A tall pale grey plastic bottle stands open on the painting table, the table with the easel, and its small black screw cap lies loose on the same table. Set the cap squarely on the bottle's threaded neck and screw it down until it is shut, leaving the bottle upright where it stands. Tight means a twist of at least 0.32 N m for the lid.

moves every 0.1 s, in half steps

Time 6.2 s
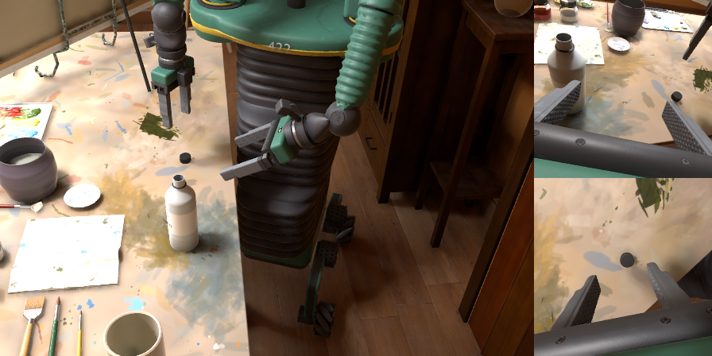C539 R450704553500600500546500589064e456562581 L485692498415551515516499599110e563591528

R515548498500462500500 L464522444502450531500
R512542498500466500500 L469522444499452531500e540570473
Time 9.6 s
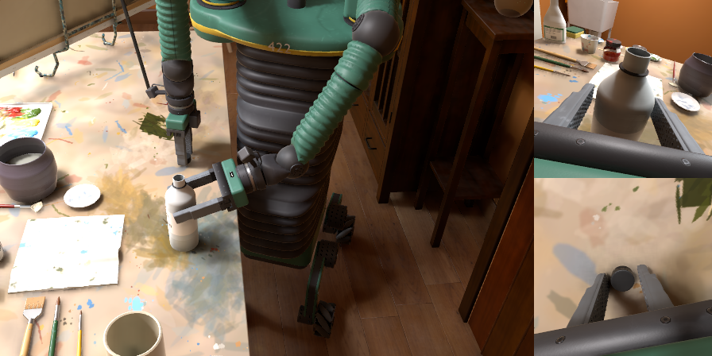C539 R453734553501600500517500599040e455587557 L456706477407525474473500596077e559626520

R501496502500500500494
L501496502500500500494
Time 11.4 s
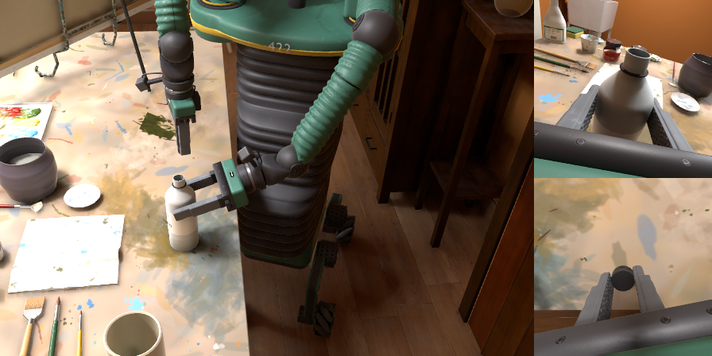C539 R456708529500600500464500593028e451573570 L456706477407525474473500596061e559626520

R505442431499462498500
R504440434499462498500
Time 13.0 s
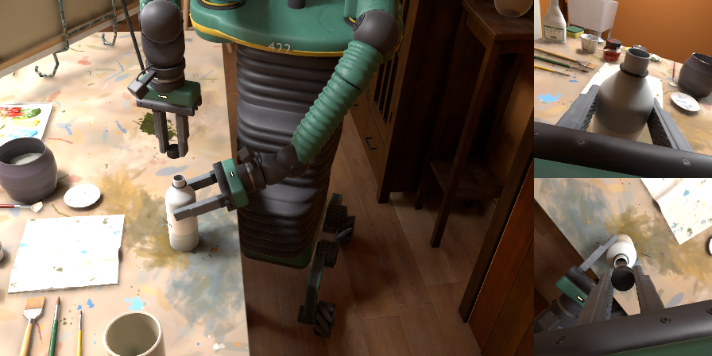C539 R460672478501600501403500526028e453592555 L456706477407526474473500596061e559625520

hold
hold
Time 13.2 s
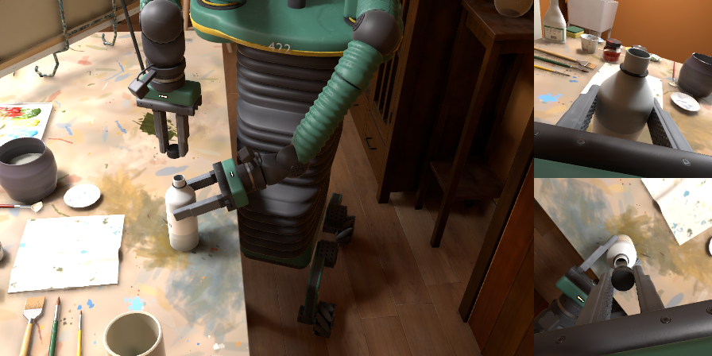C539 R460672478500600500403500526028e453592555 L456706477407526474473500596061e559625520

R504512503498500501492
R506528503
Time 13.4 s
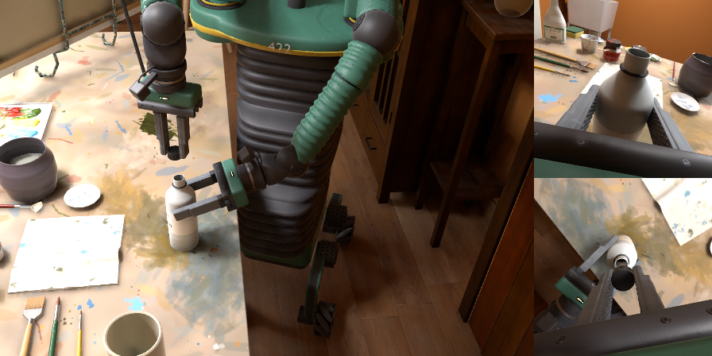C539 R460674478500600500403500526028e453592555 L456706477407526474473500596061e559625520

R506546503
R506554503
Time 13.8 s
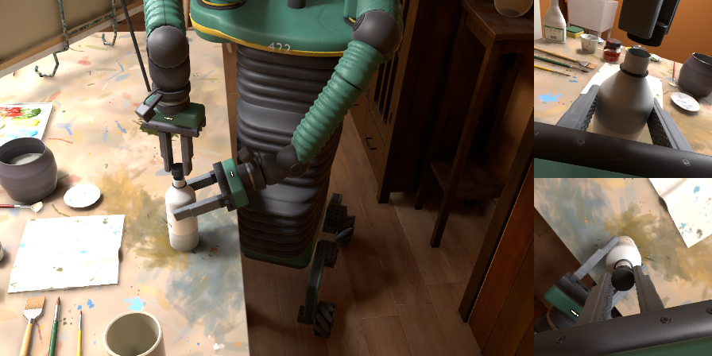C539 R461685478500600500403500526028e452596554 L456706477407526474473500596061e559625520

R499524503
R499518503
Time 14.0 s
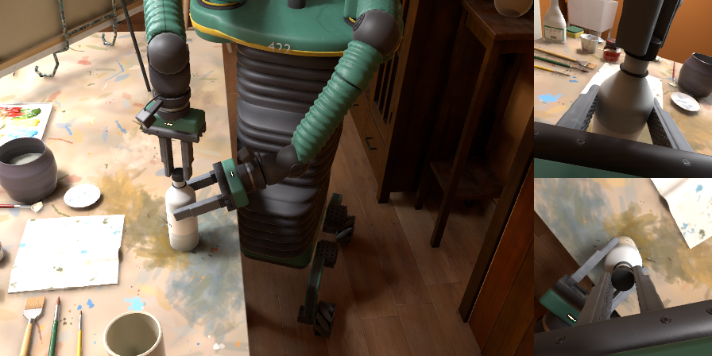C539 R461687478500600500403500526028e452597553 L456706477407526474473500596061e559625520

R501516502
R501516502498504501500
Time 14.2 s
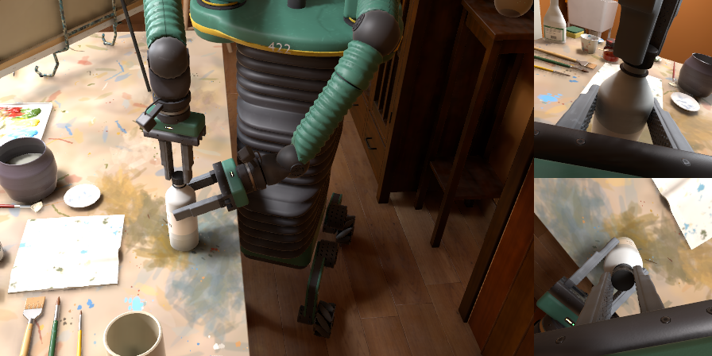C539 R461689478500600500403500526028e452598553 L456706477407525474473500596061e559625520

R501508502498524501500
R502508503499548498500
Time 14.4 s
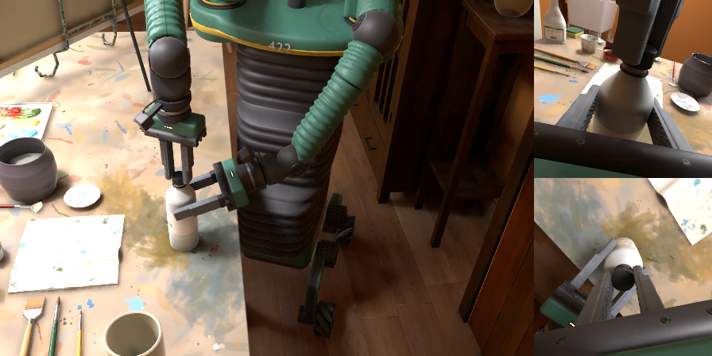C539 R461689478500600499405500533028e452597553 L456706477407525474473500596061e559626520

R501508502499576498500
R501508502499600498500
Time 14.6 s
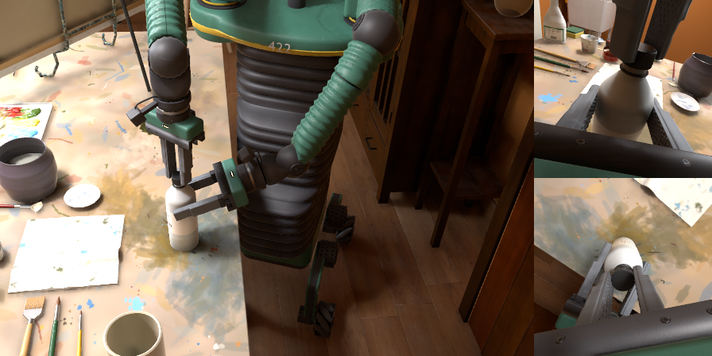C539 R461689478500600499423501564028e453597553 L456706477407525474473500596061e559626520

R503508501499610498500
R503506501499612498500
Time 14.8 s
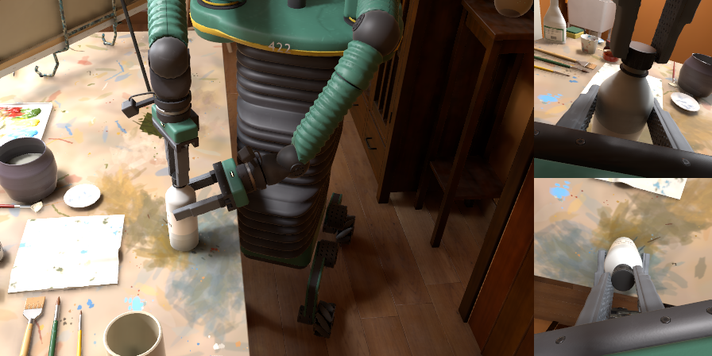C539 R461689478500600499455501589028e455596553 L456706477407525474473500596061e559626520

R503506501499612498500
R503506501499612498500
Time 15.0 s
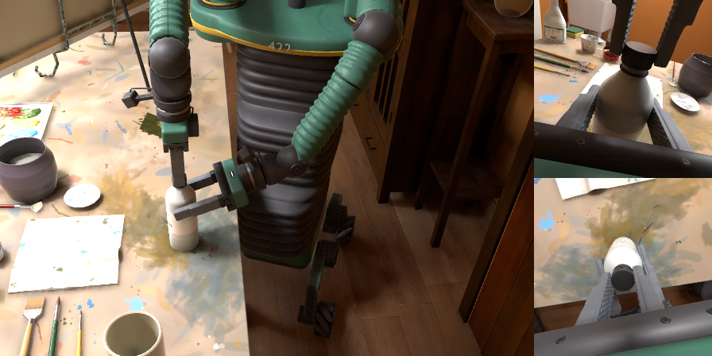C539 R461689478499600499495501600028e457595553 L456706477407525474473500596061e559626520

R502506499499612498500
R502506499499612498500
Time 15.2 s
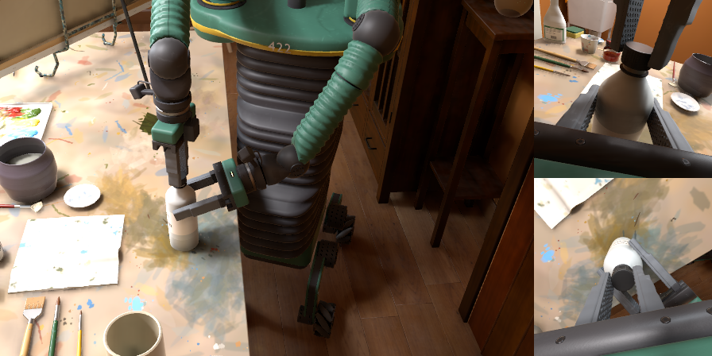C539 R461689478500600500535500594028e459595552 L456706477407525474473500596061e559626520

R502506499499612498500
R502506499497612499500
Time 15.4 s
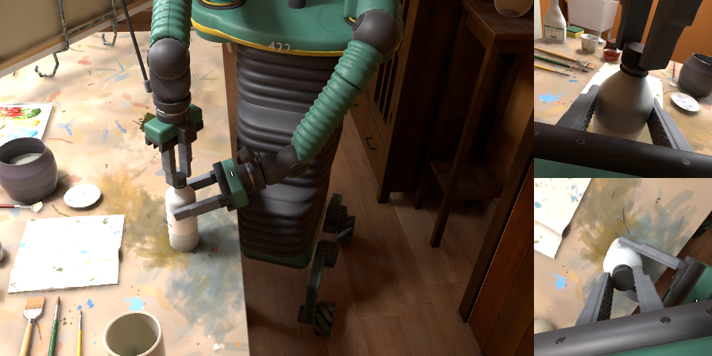C539 R461690478500600500570500572028e461595552 L456706477407526474473500596061e559626520

R502504499497612499500
R502504499497612499500
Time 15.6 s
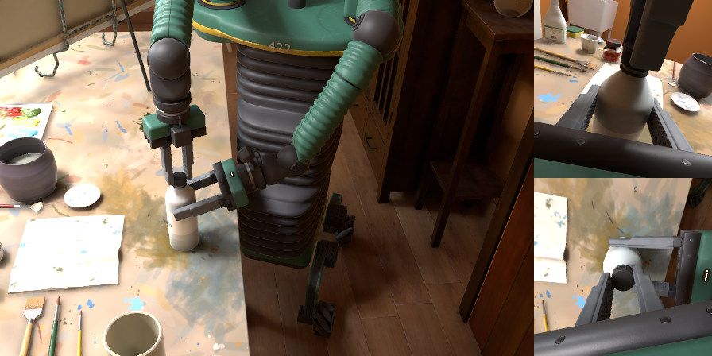C539 R461690478500600500593500538028e463594552 L456706477407525474473500596061e559626520

R502504499497612499500
R500504500497612499500
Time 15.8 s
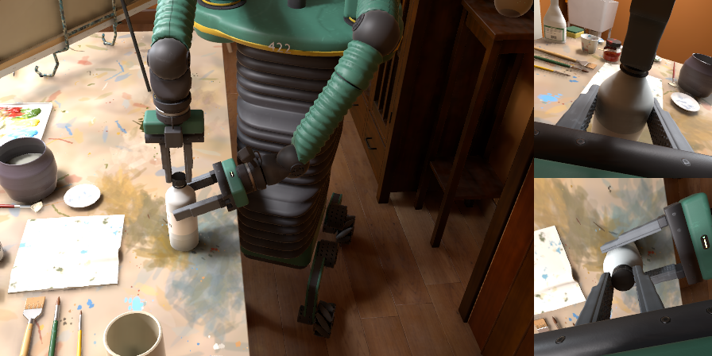C539 R461690478500600500600500498028e465594552 L456706477407526474473500596061e559626520

R500504500499612498500
R500504500499612498500
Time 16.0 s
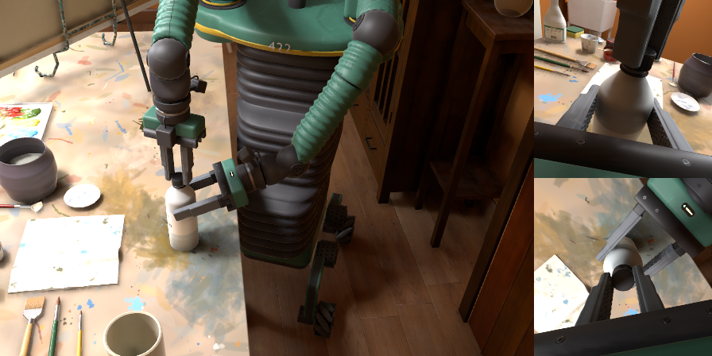C539 R461690478500600500591500458028e467594552 L456706477407526474473500596061e559626520

R500504500497612499500
R500502500497612499500
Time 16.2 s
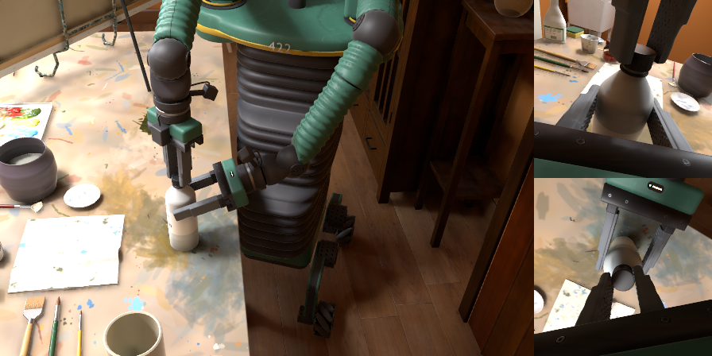C539 R461690478500600500566500425028e469594551 L456706477407525474473500596061e559626520

R498502501499612498500
R498502501499612498500
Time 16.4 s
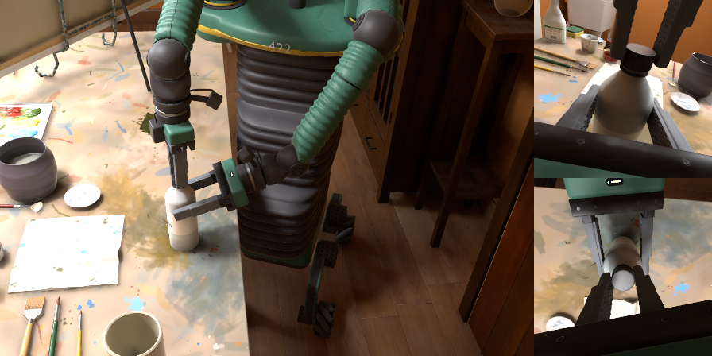C539 R461690478500600500531500405028e471594551 L456706477407526474473500596061e559626520

R498502501497614499500
R499502503497610499500
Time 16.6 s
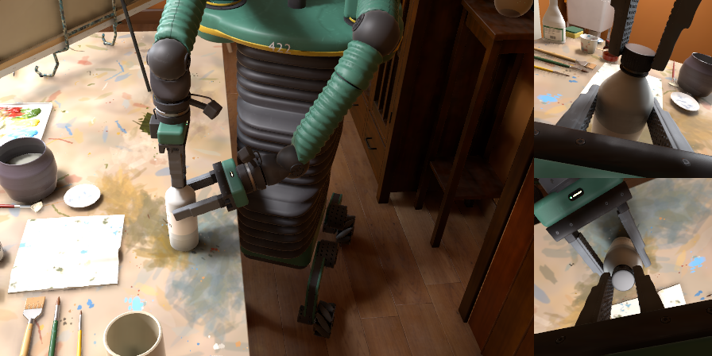C539 R461690478500600500491500400028e473594551 L456706477407525475474500597061e559626520

R498502501499596498500
R500502500499582498500
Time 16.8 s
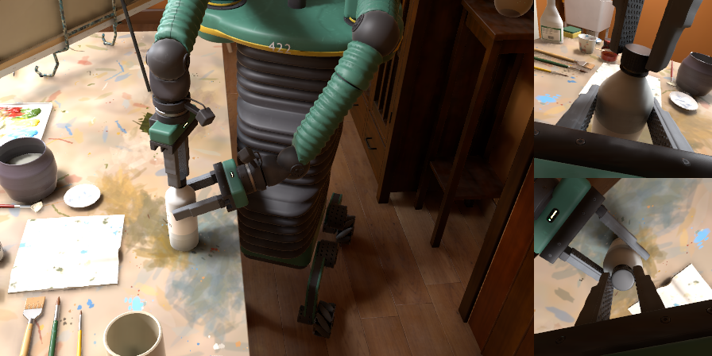C539 R461690478500600500460500408029e475594551 L456706477406525476475500597061e559626520

R501502502498566501500
R503500501498552501500
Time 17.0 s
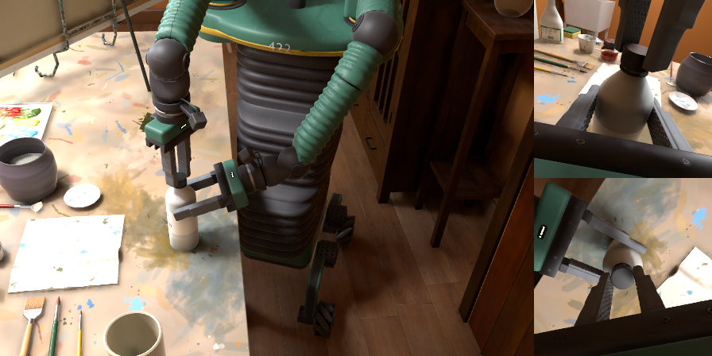C539 R461690478500600500446500416029e476594551 L456706477406525476475500597061e559626520

R502500499498532501500
hold
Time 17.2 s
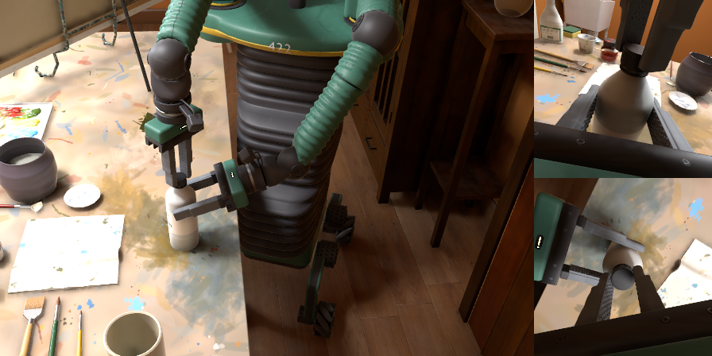C539 R461690478499600500436499423028e477595551 L456706477406525476475500597061e559626520

hold
R500500500499506498519 L500498500499496498523
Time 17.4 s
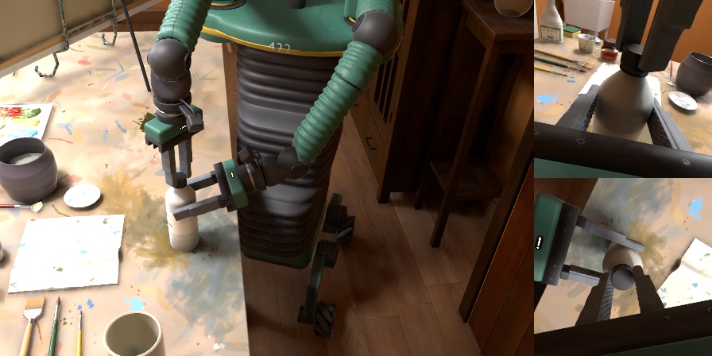C539 R461690478499600500436499423028e477595551 L456706477406525476475500597061e559626520

hold
R501500502
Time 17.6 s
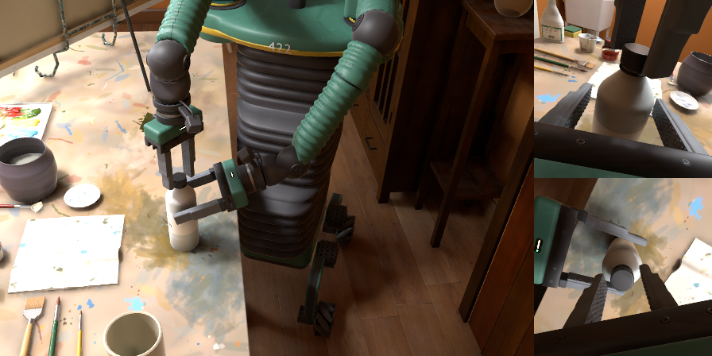C539 R461691478500600500435500424047e477595551 L456706477407526475474500597084e559625520

hold
R502494503500502500509 L504496503500498500526
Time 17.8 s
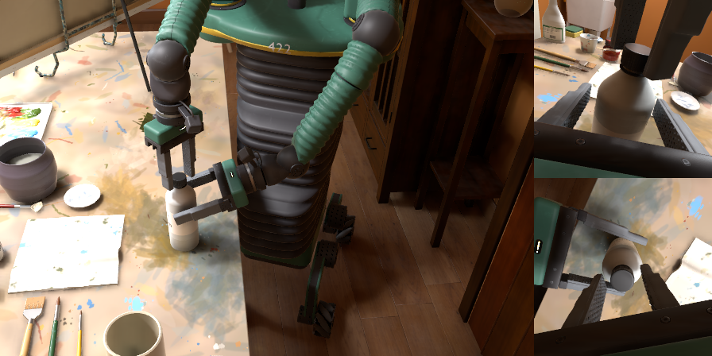C539 R461690478500600499434500425054e477595551 L456706477407526475474500597091e559625520

R500482504 L512492505
R500468504500500500534 L525488507
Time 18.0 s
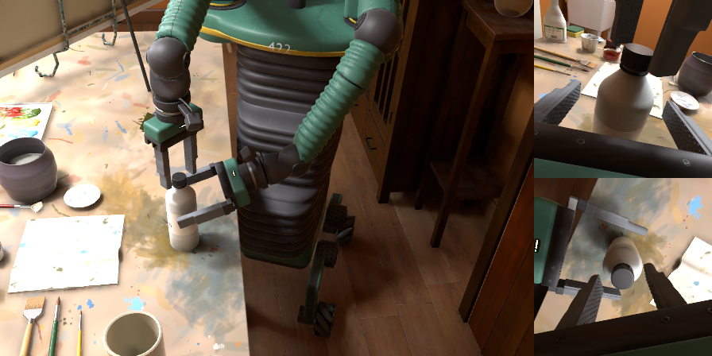C539 R461688478500600500434500425063e477594551 L458705477407526474473500596110e560625520

R502450508 L541484511
R503434514500500500539 L553478516
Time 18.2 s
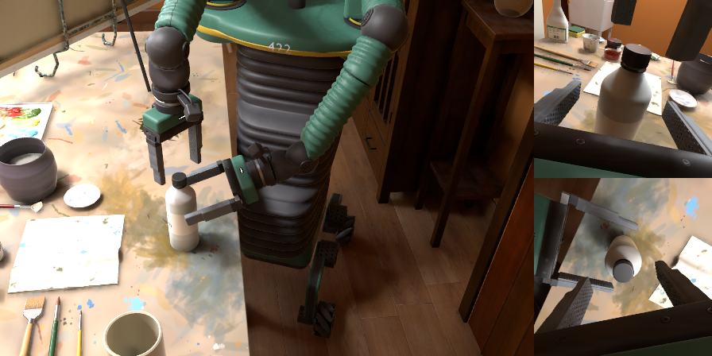C539 R461683479500600500434500425092e477592552 L463704478407526474473500596110e563622520

R503422526 L564472519
R504420539 L569466521
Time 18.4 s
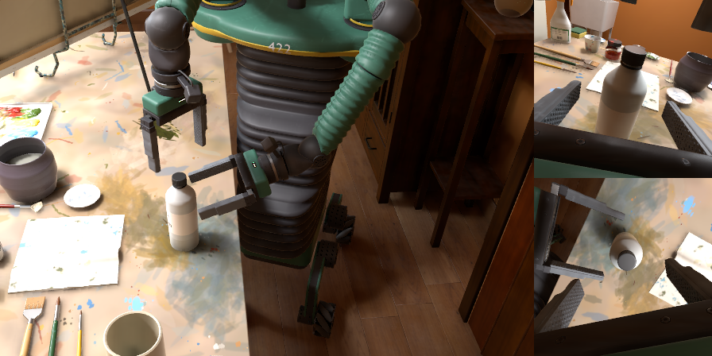C539 R461674482500600499434500425109e478586555 L470701480407526474473500596110e568618520

R504428544 L564464519
R504442544 L551466517e529462507
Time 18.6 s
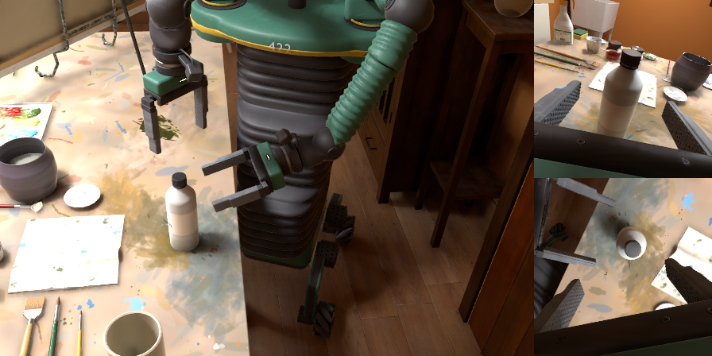C539 R462667486500600499434499425109e478579560 L476697482407526474473500596110e573613520

R504460536 L535472510e519474505
R501476527 L522480506e512480505
